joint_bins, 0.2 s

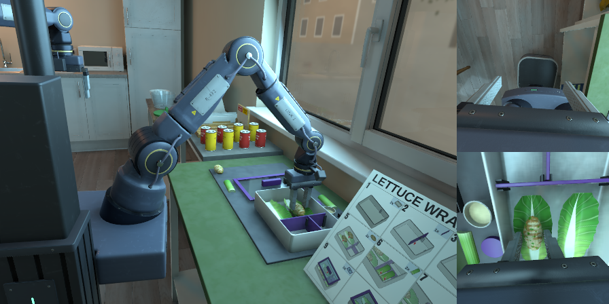R joints 72 25 -18 92 10 44 77, 97 -652 47, 0 0 -100, -18 98 0, 38. L joints -37 13 -2 91 -16 88 37, 368 82 344, 0 0 -100, 0 -100 0, 110. Torso joints 482. Base. Camera -677 -254 530, 92 -18 -35, -18 -98 5

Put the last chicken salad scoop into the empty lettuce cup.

125 121 126 127 125 135 130 87 128 128 128 128 128 128 128 255 128 128 128 128
